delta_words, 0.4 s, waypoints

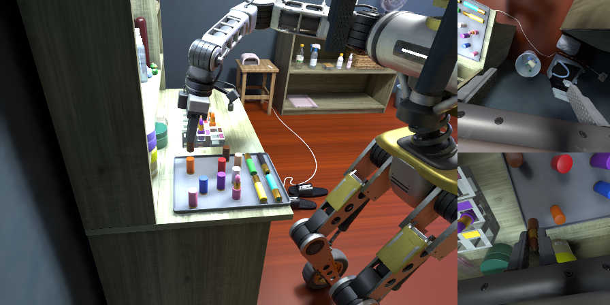R -81 382 682, -17 98 -3, 16 0 -99, 15. L 138 63 277, 0 100 0, 33 0 -95, 110. Base. Camera 469, 3 53 85, 100 -5 0

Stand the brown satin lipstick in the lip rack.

R right 45 up 100 away 121 tipaway 0 close 5 L right 0 B500500500
